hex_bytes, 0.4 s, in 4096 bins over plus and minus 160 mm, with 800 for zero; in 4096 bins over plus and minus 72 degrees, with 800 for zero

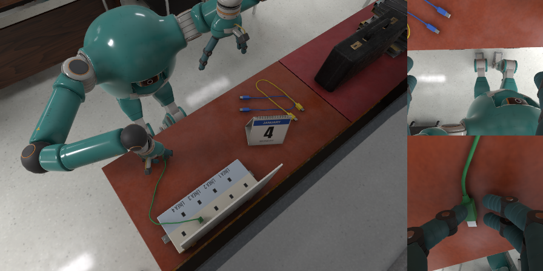R -139 815 335, 16 98 15, -98 17 -5, 16, tips 0 -17 145, 12 16 147, -12 16 147. L 70 539 559, 0 100 0, -84 0 -54, 126, tips 0 75 145, 12 -74 147, -12 -74 147. Base. Camera 844, 2 89 46, 100 -2 0

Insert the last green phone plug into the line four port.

80E7AE8747E5809805DF6800800800800800800800800800800800800800800800000800800800800800800800800800800800800
